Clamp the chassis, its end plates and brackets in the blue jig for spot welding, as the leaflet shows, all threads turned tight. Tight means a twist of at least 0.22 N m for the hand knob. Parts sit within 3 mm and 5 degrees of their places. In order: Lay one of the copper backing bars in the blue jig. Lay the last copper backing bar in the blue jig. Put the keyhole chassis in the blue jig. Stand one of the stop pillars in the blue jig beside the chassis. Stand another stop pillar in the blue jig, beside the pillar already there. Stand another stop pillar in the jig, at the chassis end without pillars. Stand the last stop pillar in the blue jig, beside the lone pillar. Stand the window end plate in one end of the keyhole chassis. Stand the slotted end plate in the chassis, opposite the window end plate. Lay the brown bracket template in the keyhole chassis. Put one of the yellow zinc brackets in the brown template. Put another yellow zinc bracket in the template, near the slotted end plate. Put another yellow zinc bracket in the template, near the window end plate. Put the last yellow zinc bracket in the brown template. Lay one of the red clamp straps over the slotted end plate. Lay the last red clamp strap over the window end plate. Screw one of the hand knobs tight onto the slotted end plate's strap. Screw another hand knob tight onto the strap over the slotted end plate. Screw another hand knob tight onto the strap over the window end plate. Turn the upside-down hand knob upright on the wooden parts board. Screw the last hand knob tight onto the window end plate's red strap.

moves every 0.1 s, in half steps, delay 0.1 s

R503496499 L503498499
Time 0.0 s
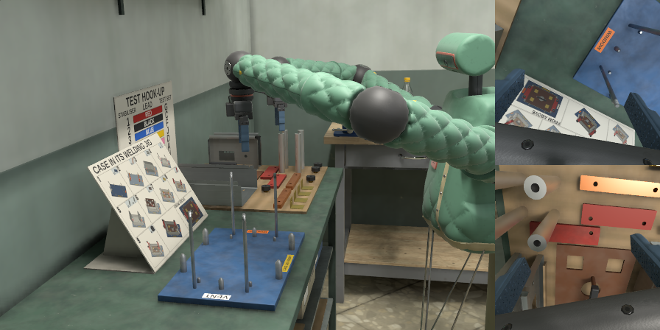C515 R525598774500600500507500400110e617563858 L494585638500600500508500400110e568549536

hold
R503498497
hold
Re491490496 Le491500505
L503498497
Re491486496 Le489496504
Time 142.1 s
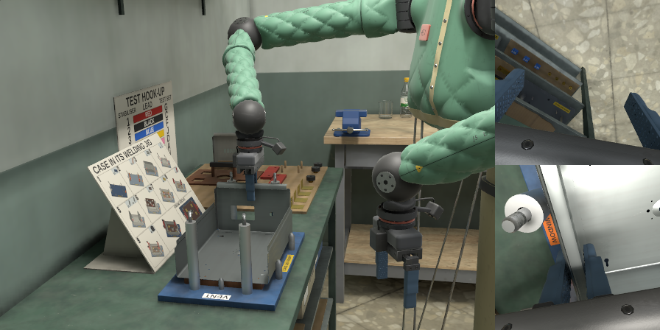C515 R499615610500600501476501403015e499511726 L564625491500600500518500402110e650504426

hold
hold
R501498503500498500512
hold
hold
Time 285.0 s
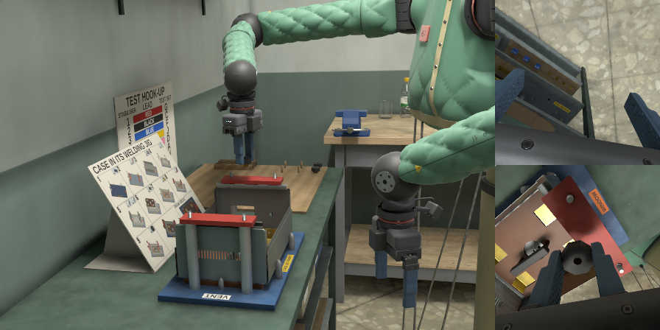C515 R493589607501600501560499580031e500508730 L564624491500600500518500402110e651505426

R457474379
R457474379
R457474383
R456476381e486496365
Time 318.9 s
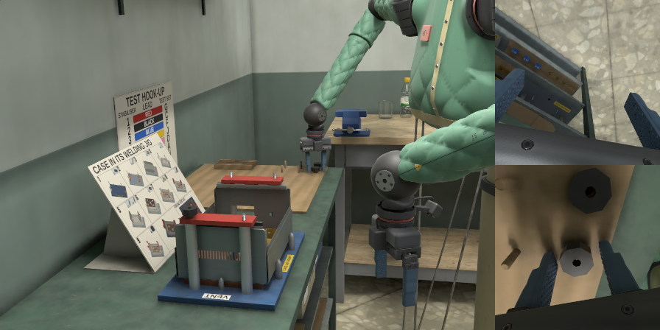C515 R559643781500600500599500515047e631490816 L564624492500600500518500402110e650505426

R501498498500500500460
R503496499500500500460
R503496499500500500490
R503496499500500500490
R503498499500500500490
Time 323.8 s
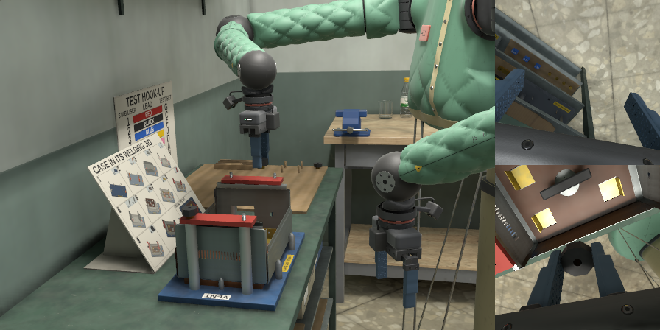C515 R505582570501600500542500591031e492509692 L564624491500600500518500402110e650504426

R475478382497482501500e505494378
R476480389497484501500
R478486405497488501500
R485508435499492502500
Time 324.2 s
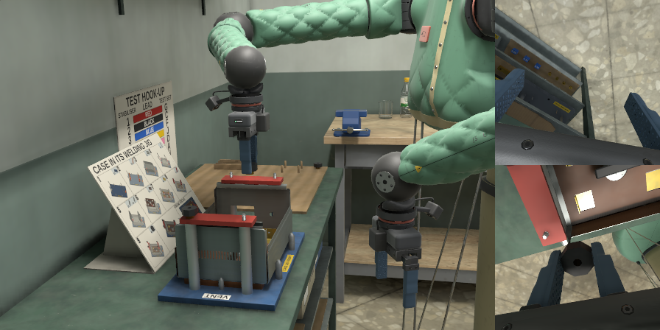C515 R498578541501600500528500596031e492507668 L564624491500600500518500402110e651505426

R490532463499494502500
R495542487
R499538497
R501522503
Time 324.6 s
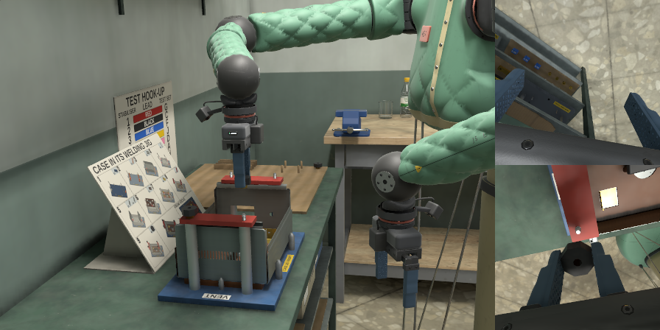C515 R495583531500600500524500597031e493510658 L564624491500600500518500402110e650505426

R503508503
R503498503500500500500
hold
R501496503
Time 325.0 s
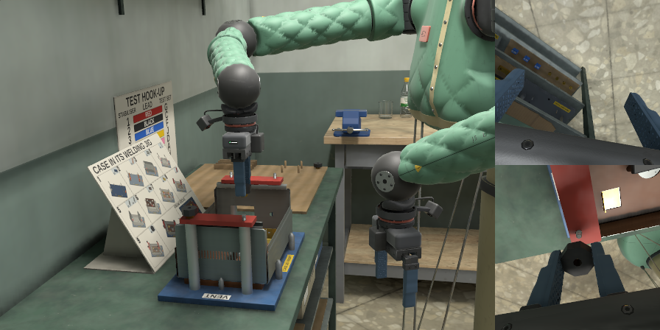C515 R495587531500600500524500597031e494513657 L564624491500600500518500402110e651505426

hold
R499496506
R499496508
hold
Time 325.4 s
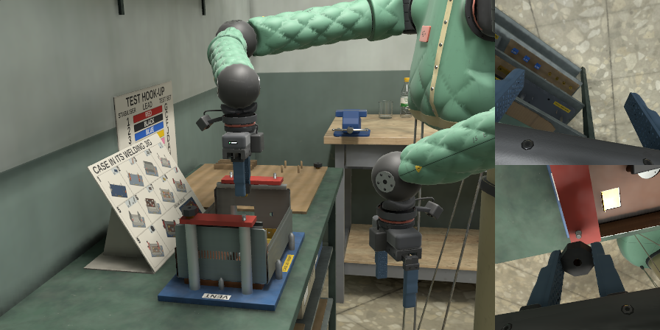C515 R495587531500600500524500597031e493513657 L564624491500600500518500402110e651505426

hold
R503496503
hold
R503500503e504504486
R501514503e505508485
R501528503
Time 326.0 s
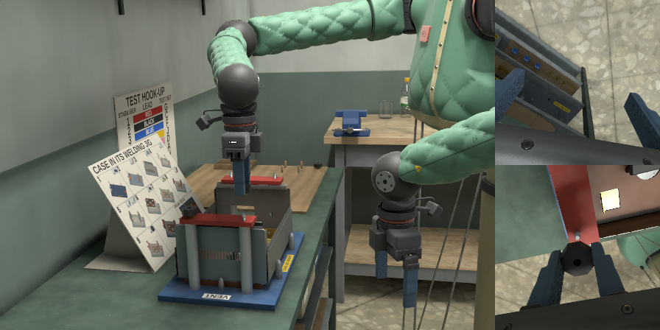C515 R495587532500600500524500597031e493512658 L564624491500600500518500402110e650505426

R503536503
R504534502
R503528503
R503520503
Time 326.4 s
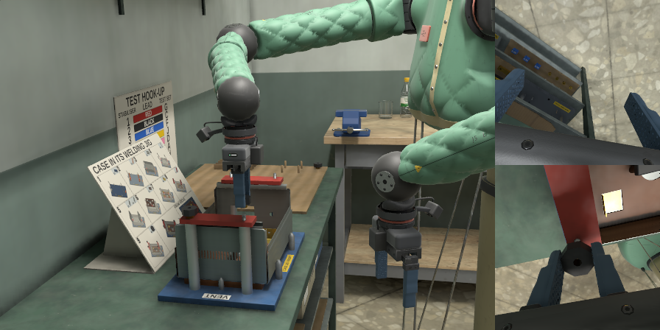C515 R495594532500600500524500597031e494516657 L564624491500600500518500402110e650505426

R503512503
R503510503
R501508503
R501508503
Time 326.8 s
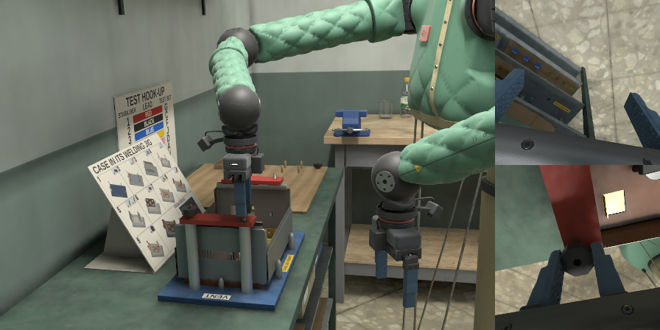C515 R495598532500600500524500597031e494518657 L564624491500600500518500402110e650505426

hold
hold
hold
hold
R501498503500542500500e505510489
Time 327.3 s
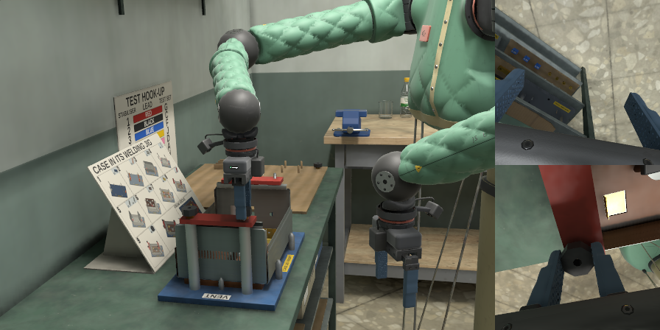C515 R495599532500600500524500597031e495519657 L564624491500600500518500402110e650505426

R501498503500584500500
R501498503500606500500e506518492
R501498503500604500500
R501498503500606500500
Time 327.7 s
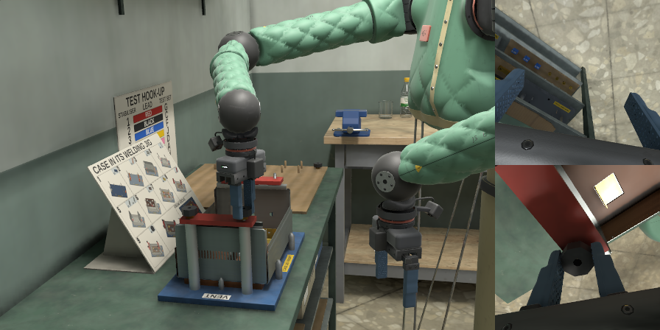C515 R495599532500600500565500576031e495521657 L564624491500600500518500402110e650504426

R501498503500604500500e507526488
R501498503500606500500
R501498503500606500500
R501498503500606500500e507522488
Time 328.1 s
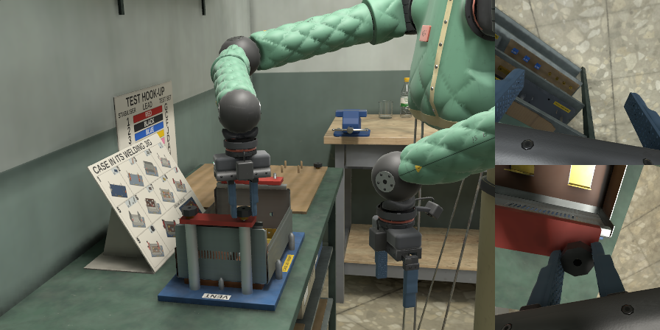C515 R495599532500600500598500519031e495524658 L564624491500600500518500402110e650505426

R501498503500604500500
R501498503500606500500
R501498503500606500500e510530487
R501498503500604500500
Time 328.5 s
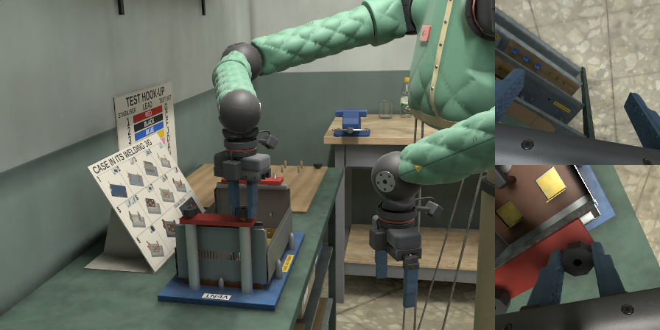C515 R495599532500600500578500438031e496529658 L564624491500600500518500402110e650505426

R501498503500606500500
R501498503500606500500e511528485
R501498503500606500500
R501498503500604500500
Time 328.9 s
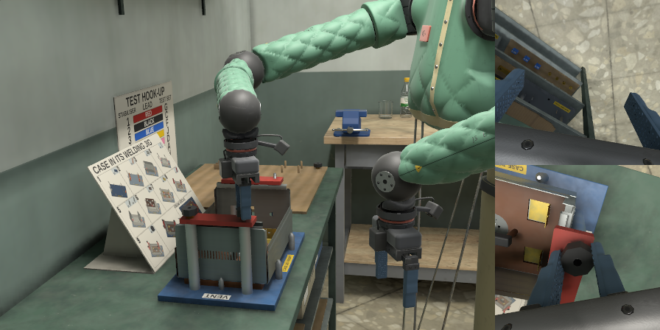C515 R495599532500600500513500401031e498534659 L564624491500600500518500402110e650505426

R501498503500604500500e513532486
R501498503500602500500
R501498503500602500500e513530484
R501498503500584500500
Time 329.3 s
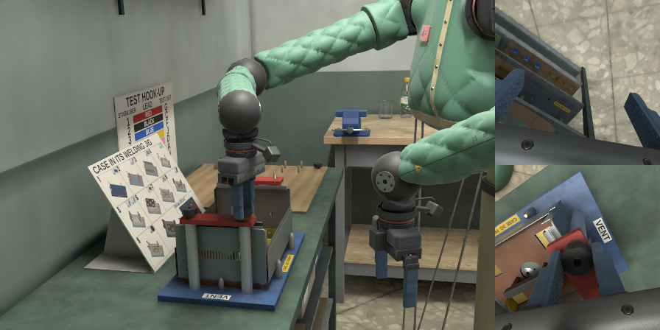C515 R495599531500600500442500419031e500540659 L564624491500600500518500402110e650505426

R501498503500566500500
R500498504500540500500
R500498504500522500510
R500498504500508500500
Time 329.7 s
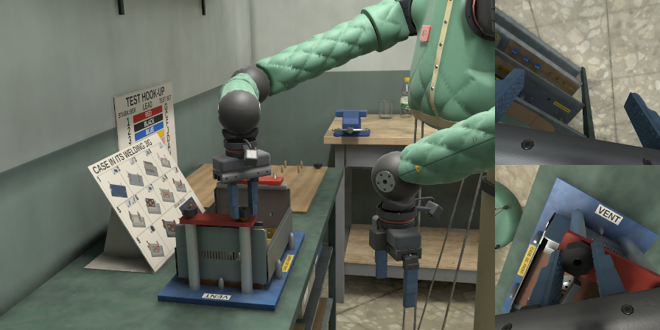C515 R495599531500600500410500456031e501545659 L564624491500600500518500402110e650505426

hold
R504496502500500500500
R504496502500492500500
R504496502500456500500e496480485
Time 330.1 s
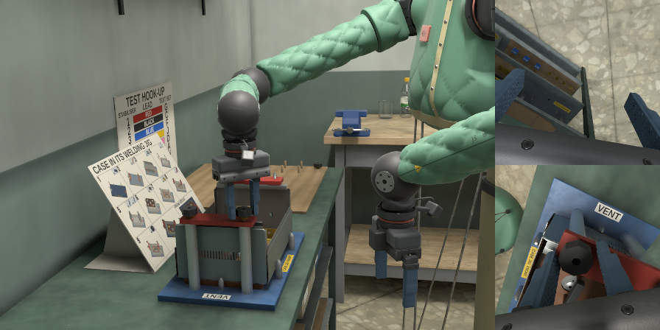C515 R494599532500600500409500459041e501546659 L564624491500600500518500402110e650505426

R503496503500414500500
R501496503500392500500
R501498503500388500500e493470486
R501496503500386500500
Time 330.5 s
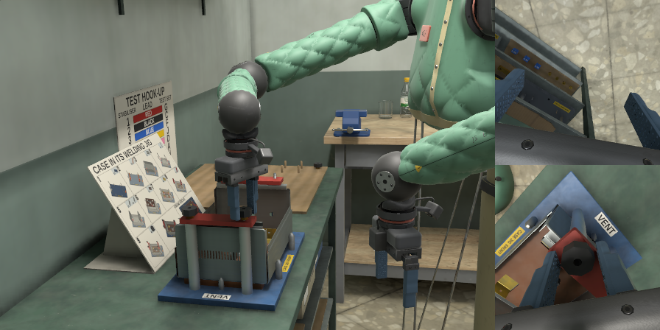C515 R495599532500600501440501420041e500541659 L564624491500600500518500402110e650505426

R501494503500390500500e494470484
R503498503500388500500
R501496503500388500500e496472485
R503496503500388500500
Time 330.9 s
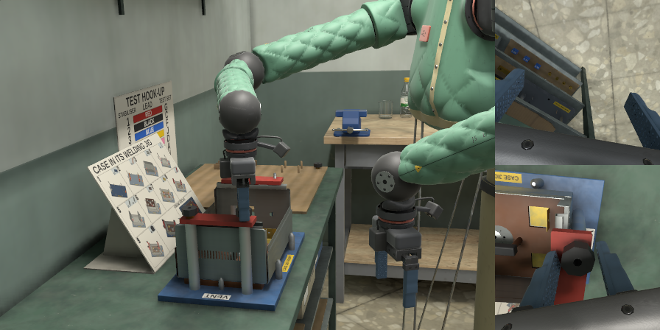C515 R495599532499600500518501402041e498534658 L564624491500600500518500402110e650505426

R502494501500388500500
R503498503501388498500e498480484
R501496503501388498500
R501496503500386500500
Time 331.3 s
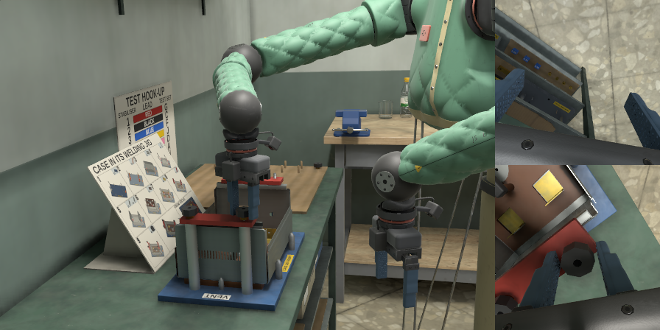C515 R495599532499600500577501437041e496528658 L564624491500600500518500402110e650504426

R504496502498388499500e500486485
R503496503498386499500
R500496504500386500500e500484485
R501498503500388500500
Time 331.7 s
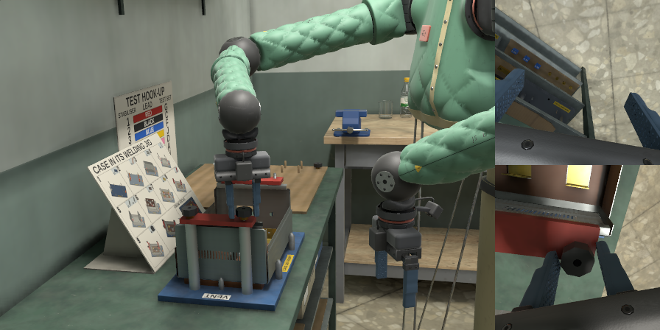C515 R495599532500600500597500524041e495524658 L564624491500600500518500402110e650504426

R502496501500386500500e502486481
R503498503499388502500
R501496503499390502500e502488481
R503496503500388500500
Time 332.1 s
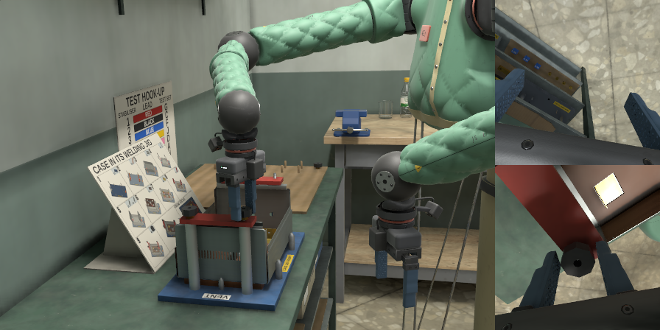C515 R495599532500600500550500587041e495520657 L564624491500600500518500402110e650504426

R503496503500388500500e502492479
R503498503500388500500
R501496503500388500500e503492484
R501496503500388500500
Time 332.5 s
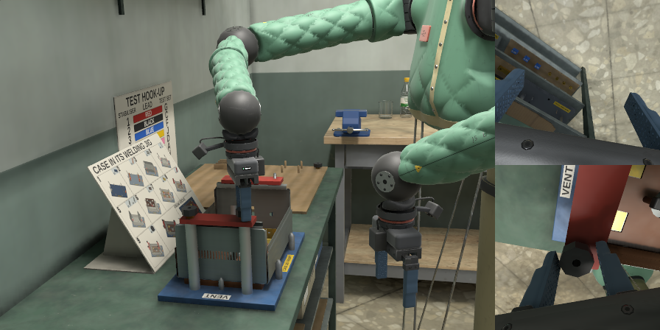C515 R495600532500600500471500596041e494517656 L564624491500600500518500402110e650505426

R502496501500392500500e503492482
R504498502498408499500
R503496503498434499500
R502496505500466500500
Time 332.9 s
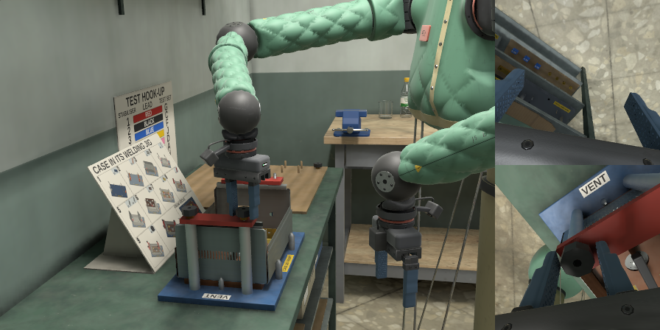C515 R495600532500600500417500555041e494514655 L564624491500600500518500402110e650504426

R501496503
hold
R502496501500500500460
hold
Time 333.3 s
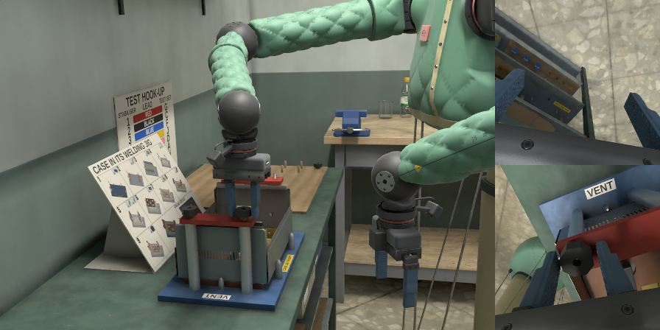C515 R495600532500600500407500536041e494514655 L564624491500600500518500402110e650504426

hold
hold
hold
hold
R503498503500546500500e504506486
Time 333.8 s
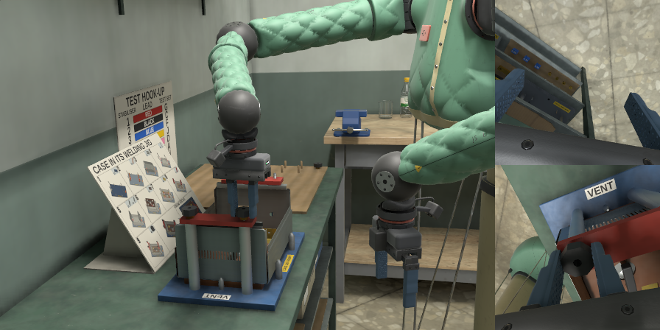C515 R495599531500600500407500536031e494514655 L564624491500600500518500402110e650504426

R503498503500590500500
R503498503500610500500
R503498503500612500500e505520493
R503498503500612500500
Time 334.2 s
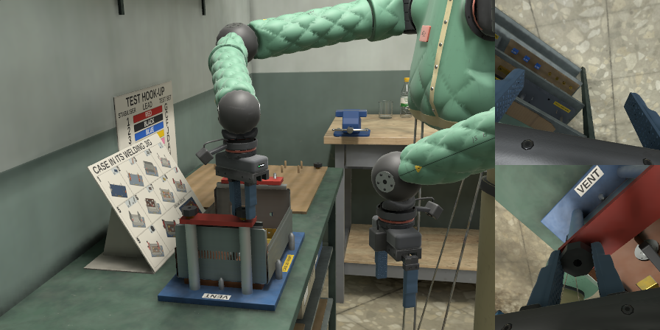C515 R495599531500600500429500570031e494515656 L564624491500600500518500402110e650505426

R503498503500612500500
R503498503500612500500e506522492
R503498503500612500500
R503498503500612500500
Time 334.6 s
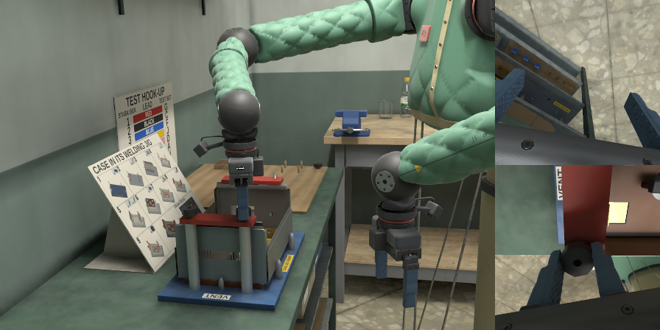C515 R495599532500600500511500599031e494518657 L564624491500600500518500402110e650505426

R501498503500610500500e507522490
R501498503500612500500
R501498503500612500500e507522490
R501498503500612500500
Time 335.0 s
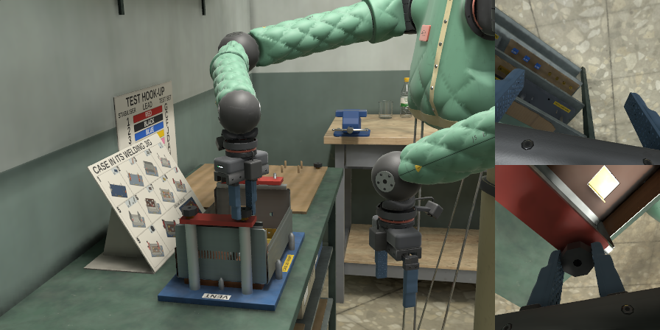C515 R495599532500600500573500568031e495521657 L564624491500600500518500402110e650504426

R501498503500612500500e507524488
R501498503500610500500
R501498503500612500500
R501498503500610500500e508526491
